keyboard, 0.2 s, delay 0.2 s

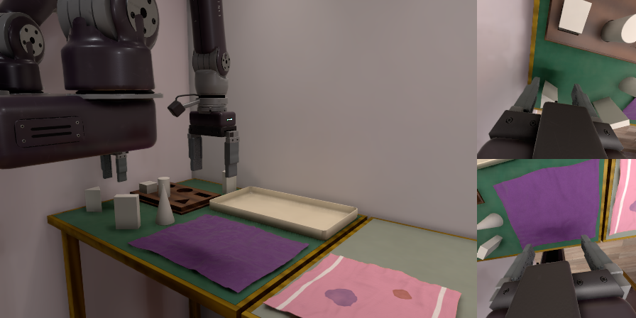R -56 167 767, 0 100 0, 77 0 -64, 94. L -389 263 1093, 1 100 0, 80 -1 -60, 66. Base. Camera 361, 0 19 98, 100 0 0

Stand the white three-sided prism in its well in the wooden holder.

L> a10 f5 s12
